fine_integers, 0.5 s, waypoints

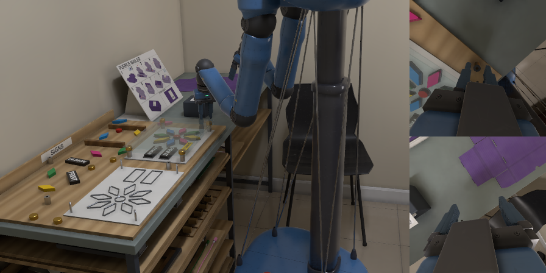R 441 -469 971, 41 -28 -87, -29 -94 16, 94. L 428 -51 882, 11 -14 -99, -80 -61 0, 32. Base. Camera -469 1747 1533, 42 -84 -35, -90 -43 -5
44114,-46851,97121,28070,-3641,6733,9400,42750,-5107,88168,27382,-13577,2387,3155,0,0,0

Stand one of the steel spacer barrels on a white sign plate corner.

44115,-46858,97089,28057,-3650,6720,9400,42777,-4993,85505,27383,-13573,2393,3155,-2,11,3
